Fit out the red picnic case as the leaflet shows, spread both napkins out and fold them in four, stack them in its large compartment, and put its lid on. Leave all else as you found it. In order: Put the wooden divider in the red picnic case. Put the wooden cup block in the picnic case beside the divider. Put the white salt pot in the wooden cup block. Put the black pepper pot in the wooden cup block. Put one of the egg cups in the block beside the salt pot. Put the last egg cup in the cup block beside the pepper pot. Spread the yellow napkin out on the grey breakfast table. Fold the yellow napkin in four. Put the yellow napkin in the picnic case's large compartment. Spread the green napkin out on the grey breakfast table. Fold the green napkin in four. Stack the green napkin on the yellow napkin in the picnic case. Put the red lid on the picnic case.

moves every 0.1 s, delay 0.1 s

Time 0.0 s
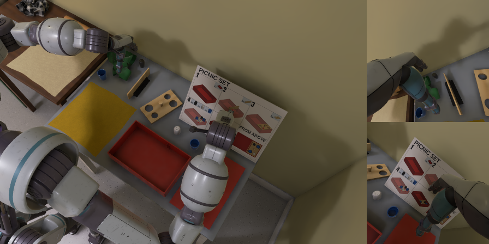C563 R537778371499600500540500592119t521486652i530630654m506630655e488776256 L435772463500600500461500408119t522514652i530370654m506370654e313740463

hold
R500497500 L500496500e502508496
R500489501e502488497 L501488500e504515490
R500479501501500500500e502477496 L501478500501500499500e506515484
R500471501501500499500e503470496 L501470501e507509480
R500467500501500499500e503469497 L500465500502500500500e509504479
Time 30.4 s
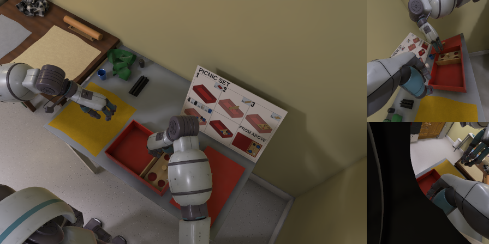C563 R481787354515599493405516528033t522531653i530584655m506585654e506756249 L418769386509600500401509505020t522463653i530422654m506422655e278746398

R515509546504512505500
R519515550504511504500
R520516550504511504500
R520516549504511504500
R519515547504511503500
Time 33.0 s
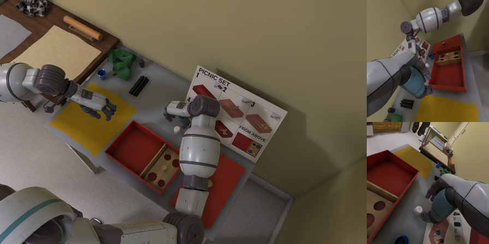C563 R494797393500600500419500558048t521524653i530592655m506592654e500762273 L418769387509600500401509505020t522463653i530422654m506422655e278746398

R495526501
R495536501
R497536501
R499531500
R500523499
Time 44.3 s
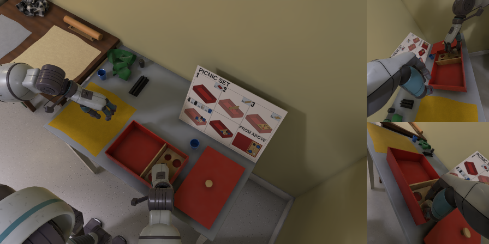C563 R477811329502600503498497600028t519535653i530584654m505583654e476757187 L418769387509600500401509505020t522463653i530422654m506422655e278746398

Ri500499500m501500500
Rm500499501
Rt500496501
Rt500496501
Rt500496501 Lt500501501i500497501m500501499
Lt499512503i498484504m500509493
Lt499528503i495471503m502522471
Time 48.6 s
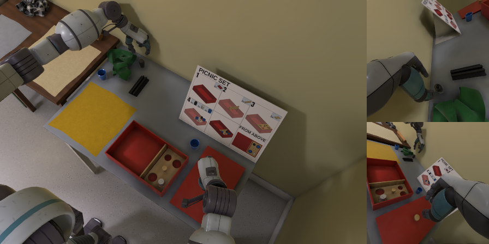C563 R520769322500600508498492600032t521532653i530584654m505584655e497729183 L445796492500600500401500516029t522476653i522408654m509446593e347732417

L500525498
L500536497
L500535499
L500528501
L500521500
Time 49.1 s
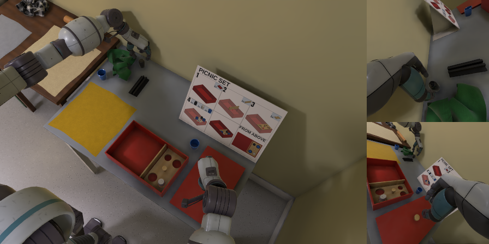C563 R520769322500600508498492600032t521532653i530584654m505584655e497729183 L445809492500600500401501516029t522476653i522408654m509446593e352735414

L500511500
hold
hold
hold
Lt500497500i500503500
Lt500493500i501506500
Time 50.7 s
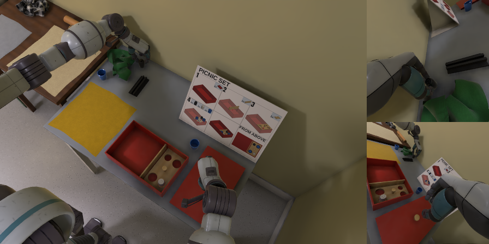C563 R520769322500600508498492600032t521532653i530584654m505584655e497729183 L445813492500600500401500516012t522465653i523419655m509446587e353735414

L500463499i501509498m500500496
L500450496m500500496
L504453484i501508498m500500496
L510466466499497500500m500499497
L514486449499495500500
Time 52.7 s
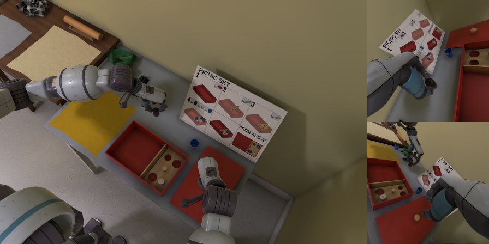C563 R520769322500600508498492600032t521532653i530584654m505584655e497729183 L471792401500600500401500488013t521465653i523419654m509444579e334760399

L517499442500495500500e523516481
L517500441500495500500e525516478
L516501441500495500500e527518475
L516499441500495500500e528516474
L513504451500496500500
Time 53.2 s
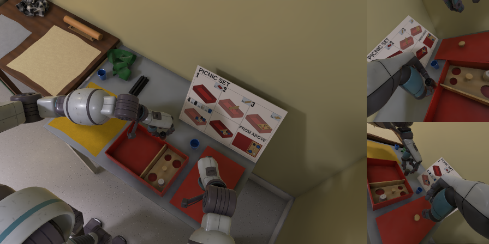C563 R520769322500600508498492600032t521532653i530584654m505584655e497729183 L480792372500600500402500478013t521465653i523419654m509444579e347769388

L509511467500497500500
L504514484
Lt502492498
L501501500
hold
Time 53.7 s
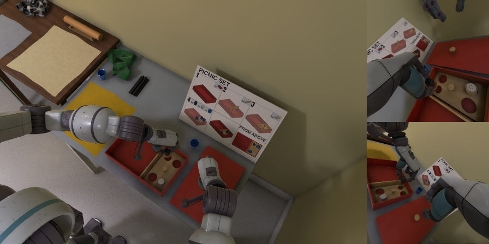C563 R520769322500600508498492600032t521532653i530584654m505584655e497729183 L483795360500600500403500475013t522465653i523419654m509444579e351772382

hold
L500507501500500499500
L500514503499500498500
L499522503
L499522502
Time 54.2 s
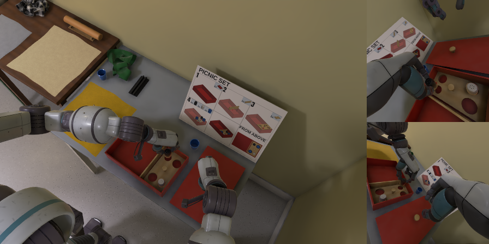C563 R520769322500600508498492600032t521532653i530584654m505584655e497729183 L484799361501600499403501475013t522465653i523419654m509444579e348773381

L500521501
L500517500
L500513500
L500510500
L500508500
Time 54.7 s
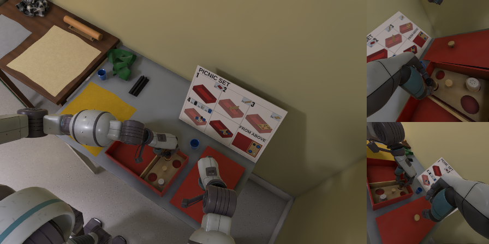C563 R520769322500600508498492600032t521532653i530584654m505584655e497729183 L483808361501600499403501475013t522465653i523419654m509444579e346775379

L500507500
L500507500
L500506500
L500505500e499500502
hold
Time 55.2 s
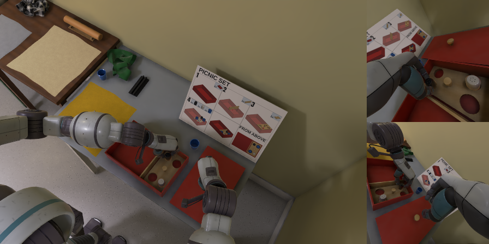C563 R520769322500600508498492600032t521532653i530584654m505584655e497729183 L483812361502600499403501475013t522465653i523419654m509444579e346776378

hold
hold
hold
Lt500496499i500504499
Lt500499500i500501500
Lt500501500i500499500
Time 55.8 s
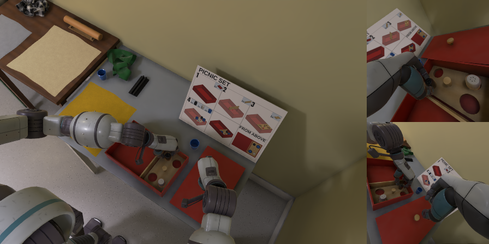C563 R520769322500600508498492600032t521532653i530584654m505584655e497730183 L484812361502600499403501475014t522465653i523419654m509444579e346776379

hold
Lt500501500i500499500
hold
L500499500
hold
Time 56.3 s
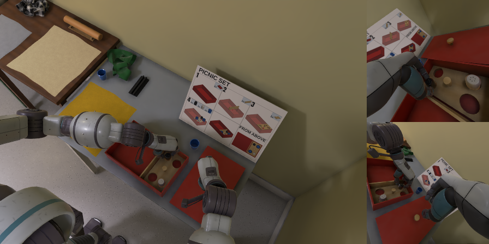C563 R520769322500600508498492600032t521532653i530584654m505584655e497730183 L483812361502600499403501475016t522467653i523418655m509444579e346776379

L500494500
L500486500
L502474501
L505463502m500501503
L516465507500499500500t500501500i500499500m500501507
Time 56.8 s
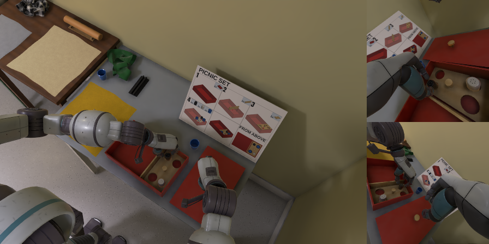C563 R520769322500600508498492600032t521532653i530584654m505584655e497730183 L484805361502600499403502475016t522467653i523417655m509444579e348774381

L532477514500497501500m500500507
L544490520500496501500m500500504e543485501
L549496522501496501500i500499500m500502505e545483500
L550499522501496501500m500502505e543483497
L549500522501495500500m500501505e543483494
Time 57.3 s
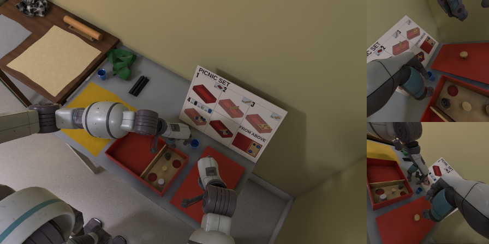C563 R520769322500600508498492600032t521532653i530584654m505584655e497729183 L502796370500600499405500470016t522468653i523416655m509446587e368767382

L543499520501496499500
L533499516501497499500m500499502
L521501509m500499502
L510500505501499499500
hold
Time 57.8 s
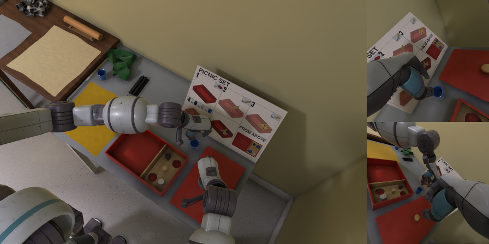C563 R520769322500600508498492600032t521532653i530584654m505584655e497729183 L518796377500600499406499465017t522468653i523415655m509446592e381761379

hold
hold
Lt500499500i500501500
Lt500496500i500505500
hold
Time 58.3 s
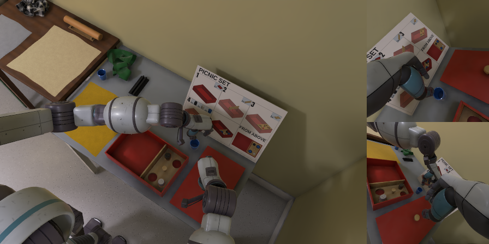C563 R520769322500600508498492600032t521532653i530584654m505584655e497729183 L518796378500600500406500465015t522467653i523417655m509446593e380761379

Lt499496500i500505500
Lt500497500i501505500
Lt500497500
Lt500497500
Li500503499m500500499
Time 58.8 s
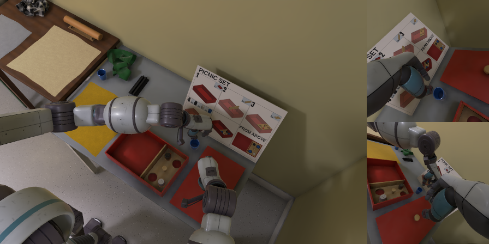C563 R520769322500600508498492600032t521532653i530584654m505584655e497729183 L518796378500600500406500465006t522461653i524424655m509446592e380761379

Lt499500500i500501500m500500501
Lt499500500
Lt500496499i500503499m500500499
Lt501500500i499500500m499500500
L500501500t501499500i500499500
Lt500501501m500500501
L500503500
L499512500
L499524501
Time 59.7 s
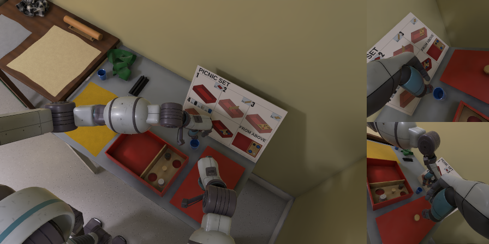C563 R520769322500600508498492600032t521532653i530584654m505584655e497729183 L518797378500600500406500465005t522460653i524425655m509446593e380762379

L499533501
L500534501
L500529500
L499522500
L500511500
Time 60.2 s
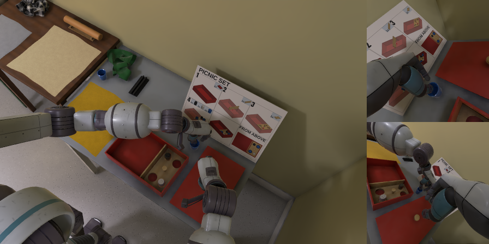C563 R520769322500600508498492600032t521532653i530584654m505584655e497729183 L518812378500600500406500465005t521460654i524424655m509446593e379766375

hold
hold
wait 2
Lt500495500i500502501
Lt500494500i500503501
Lt500494499i500504500
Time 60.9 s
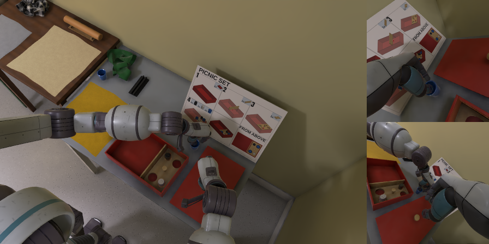C563 R520769322500600508498492600032t521532653i530584654m505584655e497729183 L518814378500600500406500465002t522458654i524425655m509446593e378766375

Lt500494500i501507500
Lt500495500i501507500
Li501506500
L500493500t500499499i501504499e501497505
L500482500t500495498i501506498m500500498e502494508
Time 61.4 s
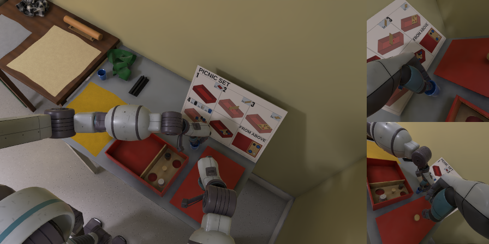C563 R520769322500600508498492600032t521532653i530584654m505584655e497729183 L518813378500600500406500465000t522452654i525431656m509446593e378766375

L499465500t501492497i501507497m500501496e503491511
L499451500t501494498i500504498e505487512
L490452493500497500500t501495499i500503499m500500496
L476464482500491501500t501495499m500500496
L462481471499486501500t501495498i501505498m500500496
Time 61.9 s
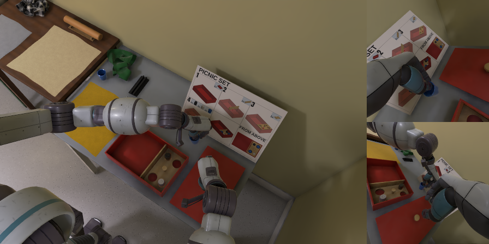C563 R520769322500600508498492600032t521532653i530584654m505584655e497729183 L516795376501600500407501462000t521451653i525432655m509446588e377763379

L455492466500484501500t501494498i501507498m500500496
L452498465500483501500m500500496e475525483
L452500464500483501500m500500496e477524481
L453500464500482501500m500500497e478523478
L452502464500482501500m500499497e480522475
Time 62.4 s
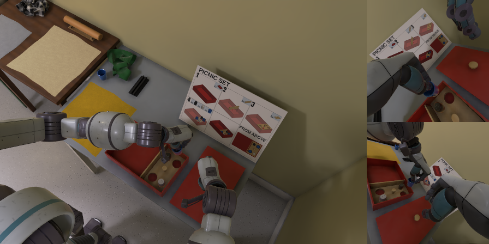C563 R520769322500600508498492600032t521532653i530584654m505584655e497730183 L493791360501600500421501438000t521452653i525433655m509446582e365776370

L452501464500483501500e481521474
L452501464500483502500e483520473
L460505470500486502500t502493498m500499499e486517476
L475512480500490501500e488511482
L488515490
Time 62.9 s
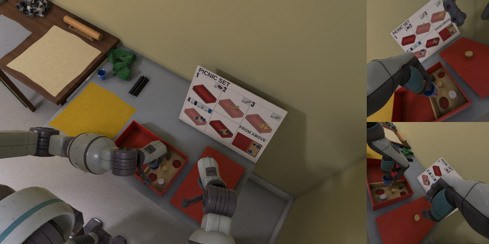C563 R520769322500600508498492600032t521532653i530584654m505584655e497730183 L472792343501600500441501420000t521452653i525433655m509445579e355785359

L496510497
Lt502494498i501505498
L500501500500500501500t501497499i500503499m500500501
Li500502499m500501503
L500500499500500501500m500501504
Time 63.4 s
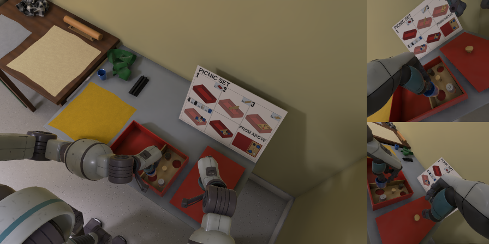C563 R520769322500600508498492600032t521532653i530584654m505584655e497729183 L470796342500600500443500418000t521452653i525432655m509444579e354785358

L501505499499500504500m500501504
L503510498498500506500
L503517497498500506500
L503522497498500504500
L501523498499500503500
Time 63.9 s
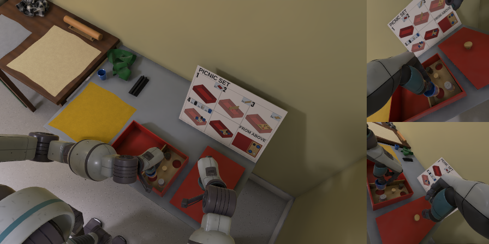C563 R520769322500600508498492600032t521532653i530584654m505584655e497729183 L471801341493600498443494418000t521452653i525432655m509446584e357786355

L500521500
L499516500e494502501
L499511500
L501507500
L501507499500500499500
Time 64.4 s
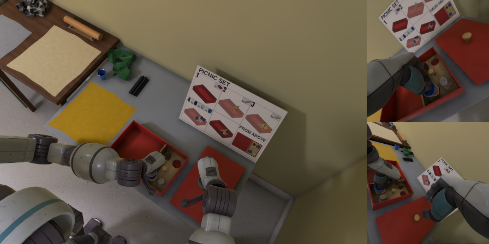C563 R520769322500600508498492600032t521532653i530584654m505584655e497729183 L470809340491600497443493418000t521452653i525432655m509446584e355787355

L500508499
L499508500
L500505500
L500502500
hold
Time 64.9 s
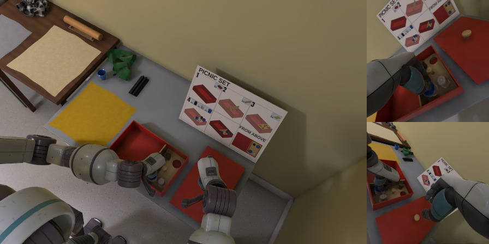C563 R520769322500600508498492600032t521532653i530584654m505584655e497729183 L471812340492600497443493418000t521452653i525432655m509446584e353787354

hold
Lt501498500i500502500m500500501
Lt499500500i500501500m500500499
Lt500501500i500499500m500500499
Lm500500499
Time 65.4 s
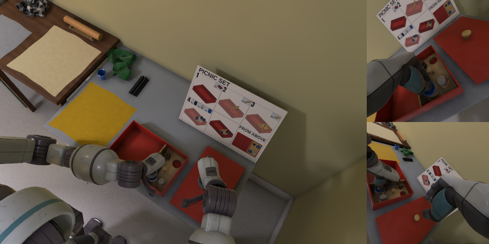C563 R520769322500600508498492600032t521532653i530584654m505584655e497729183 L471812340492600497443493418000t521452653i524431656m509446584e353787354

Lt501501500i500498500
Lt501502500m500500501
Lt500505500i499495500
Lt500506500i499494500m500500505
Lm500500506
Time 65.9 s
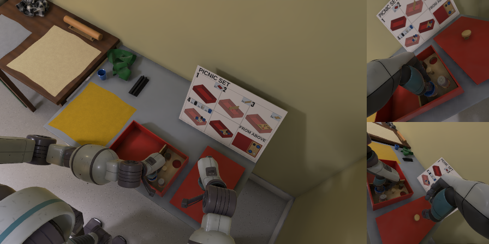C563 R520769322500600508498492600032t521532653i530584654m505584655e497729183 L471812340492600497443493418000t522456653i524428655m509446584e353787354

Lm500500506
hold
Lm500500503
hold
Li500500499
hold
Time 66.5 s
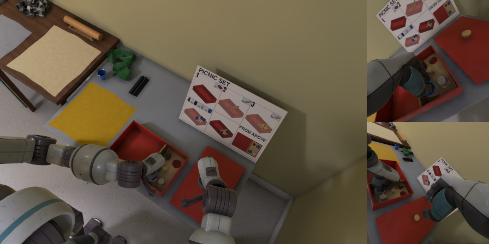C563 R520769322500600508498492600032t521532653i530584654m505584655e497729183 L471812340492600497443493418004t522459653i524424655m509446592e353787354

L500499500
L500494500
L500484500
L499472503e509495506
L496461508500499500500e511493510
L489463519501497500500e503493514
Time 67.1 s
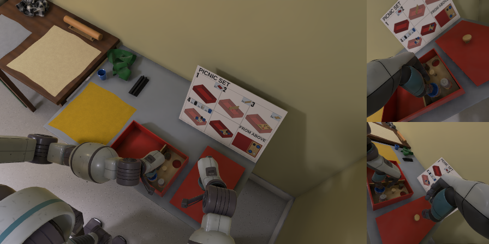C563 R520769322500600508498492600032t521532653i530584654m505584655e497729183 L470802342492600498443494418004t522459653i524424655m509446593e356786356

L480478534502494500500e488496517
L473493545503491499500e474497520
L470500550503490499500
L470500550503491499500
L471500550503491500500
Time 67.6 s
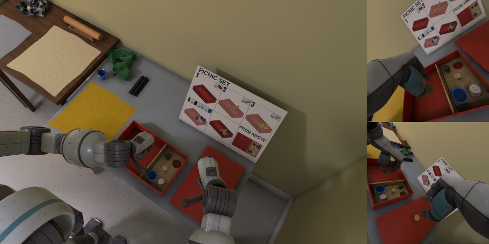C563 R520769322500600508498492600032t521532653i530584654m505584655e497730183 L457796362494600500455498411004t522459653i524424655m509446593e344784365

L471500550503491499500e468495519
L471500549503491499500e468493519
L471501549503491499500e468493517
L471500549503491499500e470493514
L471501549503491499500e470493513
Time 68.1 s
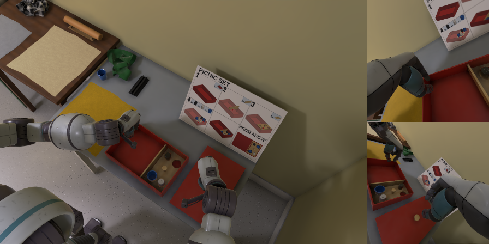C563 R520769322500600508498492600032t521532653i530584654m505584655e497730183 L443796387496600504469503405004t522459653i524424655m509446593e328781373

L471500549504491499500e471492513
L472500549504491499500e472491512
L471500550503491499500e472491511
L471500550503491499500e473490510
L471500550503492499500e474490510
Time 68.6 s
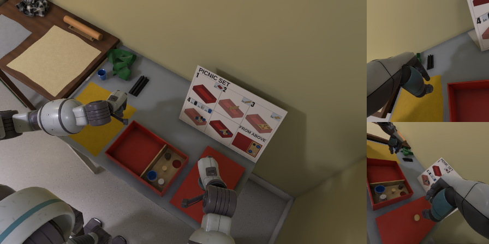C563 R520769322500600508498492600032t521532653i530584654m505584655e497730183 L428796412497600509484508402004t522459653i524424655m509446593e314777379

L472500549503492499500e476490509
L471501549503491499500e478490509
L471500549504491499500e479490508
L471500549504491499500e480490508
L471500549504491499500e482490507
